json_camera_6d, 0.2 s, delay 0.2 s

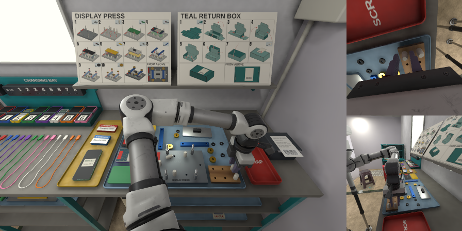R 251 209 578, -1 79 61, -1 61 -79, 29. Base. Head 0 38. Camera 563, 0 -79 -62
{"arm": {"position": [0.251, 0.209, 0.578], "rotation": [1.000, 0.014, -0.007, -0.014, 0.613, -0.790], "gripper": 0.029}, "base": [0.000, 0.000, 0.000], "head": [0.001, 0.665]}

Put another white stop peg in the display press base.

{"arm": {"position": [0.251, 0.216, 0.583], "rotation": [1.000, 0.014, -0.007, -0.014, 0.614, -0.789], "gripper": 0.007}, "base": [0.000, 0.000, 0.000], "head": [0.002, 0.664]}
